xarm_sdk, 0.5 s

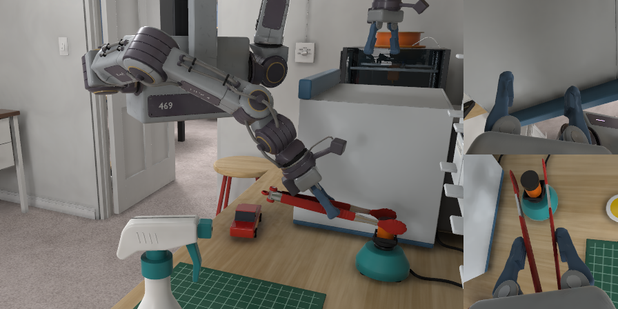R 472 110 136, 31 54 -79, 87 -50 0, 40. L 289 398 428, 0 0 -100, 0 -100 0, 72. Base. Camera 1077 -416 451, -86 44 -26, 45 89 1
right.set_servo_cartesian([472.4, 110.1, 136.4, -179.8, -38.2, 59.7])
right.set_gripper_position(475)
left.set_servo_cartesian([289.5, 397.6, 427.8, 180.0, 0.0, 0.0])
left.set_gripper_position(850)
base.move(0.0, 0.0, 0.0)

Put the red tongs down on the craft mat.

right.set_servo_cartesian([469.7, 101.3, 177.3, -179.8, -37.9, 57.8])
right.set_gripper_position(400)
base.move(0.0, 0.1, 0.0)
